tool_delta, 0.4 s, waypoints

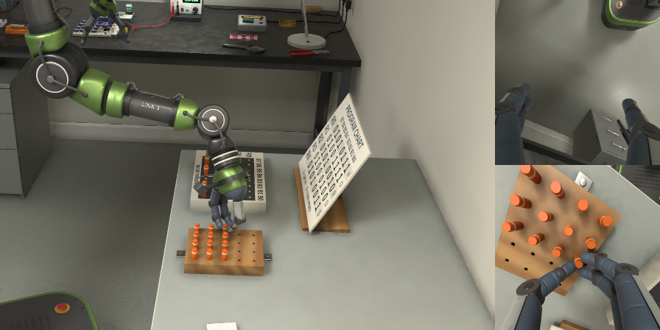R -1 846 1285, 0 100 0, -59 0 81, 3, tips 0 -10 144, 12 12 146, -12 8 145. L -453 756 2269, 0 100 0, -91 0 -41, 126, tips 0 75 145, 12 -74 147, -12 -74 147. Base. Camera 895, 2 47 88, 100 -5 0

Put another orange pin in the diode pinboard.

R498502467500500500497t500509497i500489496m500493498 L500500500500500500500 B500500500
